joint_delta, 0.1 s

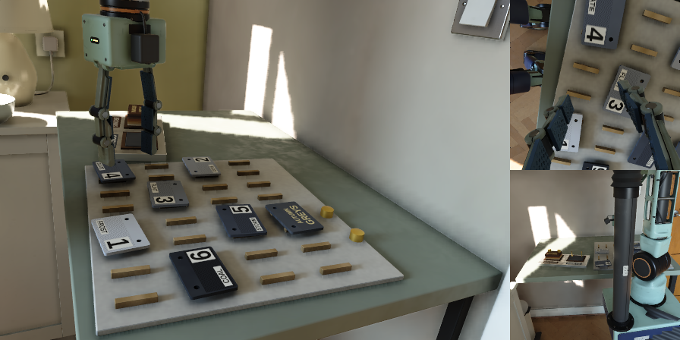R joints -33 -4 -29 128 -3 54 -107, 353 14 100, 2 -1 -100, 92 39 1, 64. Torso joints 262. Base. Camera 195 -588 319, 50 78 -37, 86 -50 11

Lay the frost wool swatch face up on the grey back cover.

R550478463526486499540500
